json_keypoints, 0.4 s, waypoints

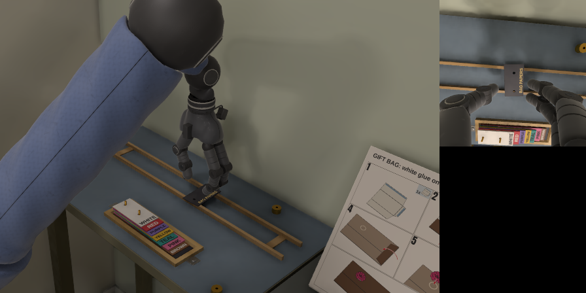R 654 -22 61, 0 -1 -100, 28 -96 1, 56, tips 0 -40 177, 15 38 178, -15 38 178. Base. Camera 90 -1007 775, 46 74 -48, 86 -51 4
{"arm": {"points": [653.8, -21.6, 181.0, 643.4, 14.2, 60.8, 664.6, -58.7, 61.2], "thumb": [0.0, -40.0, 176.9], "index": [15.2, 38.4, 178.4], "middle": [-15.2, 38.2, 178.1]}, "base": [0.0, 0.0, 0.000]}

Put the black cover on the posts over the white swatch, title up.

{"arm": {"points": [662.0, -17.8, 159.1, 649.5, 17.5, 38.9, 675.5, -54.2, 39.4], "thumb": [0.0, -40.2, 177.0], "index": [15.2, 38.6, 178.4], "middle": [-15.2, 37.6, 178.1]}}
